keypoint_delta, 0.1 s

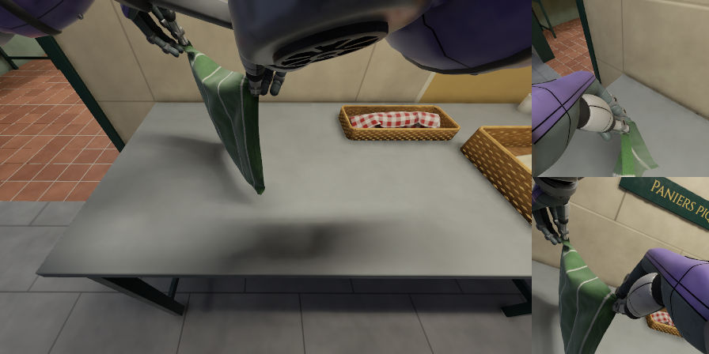R -14 127 281, -17 89 41, 17 -38 91, 0, tips 14 44 124, 20 53 126, 3 47 125, -12 47 121. L -169 126 474, 33 87 35, 84 -10 -54, 0, tips 17 -46 125, 22 -56 127, 3 -51 127, -13 -47 122. Base. Head 0 49. Camera 464, 0 75 66, 100 0 0

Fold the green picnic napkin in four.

R485500495498500499498500499t503514494i499488496m501496499r500500500 L480500489497500503497500502t500484494i498515494m502508496r500499500
